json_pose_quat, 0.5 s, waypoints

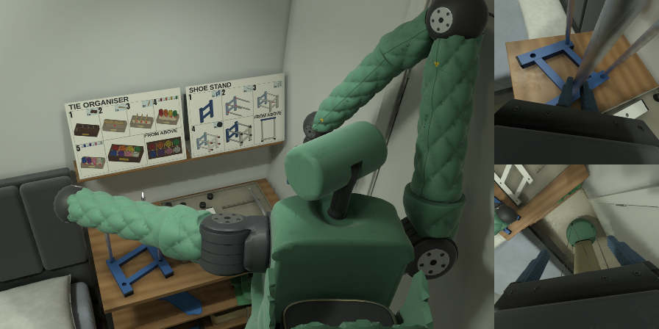R 444 -15 581, 0 0 -100, 0 -100 0, 110. L 567 483 120, 13 75 -64, 98 -17 0, 15. Base. Camera -689 285 1579, 77 -7 -64, -4 -100 7
{"right": {"position": [0.444, -0.015, 0.581], "rotation": [0.001, 1.000, 0.000, -0.001], "gripper": 0.110}, "left": {"position": [0.567, 0.483, 0.120], "rotation": [0.272, -0.695, -0.583, -0.323], "gripper": 0.015}, "base": [0.000, 0.000, 0.000]}

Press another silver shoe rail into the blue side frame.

{"right": {"rotation": [0.000, 1.000, 0.000, -0.001]}, "left": {"position": [0.569, 0.481, 0.120], "gripper": 0.000}, "base": [-0.001, 0.000, 0.000]}
